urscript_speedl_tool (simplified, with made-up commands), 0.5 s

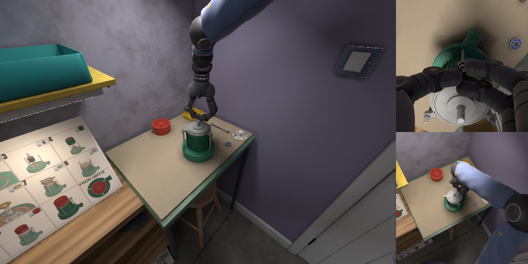R 14 373 606, -1 100 -1, 97 0 -24, 0, tips 0 -12 159, 15 12 162, -15 3 157. Base. Head -8 36. Camera 534, 0 59 80, 100 0 0

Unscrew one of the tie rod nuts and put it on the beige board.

speedl(in_tool([0.004, 0.012, 0.002, -0.01, 0.01, -1.77]), a=5)
rq_move(255)
set_thumb([0.000, 0.000, 0.000])
set_index([0.000, 0.000, 0.000])
set_middle([0.000, 0.000, 0.000])
set_base([0.000, 0.000, 0.000])
set_head([0.00, 0.00])
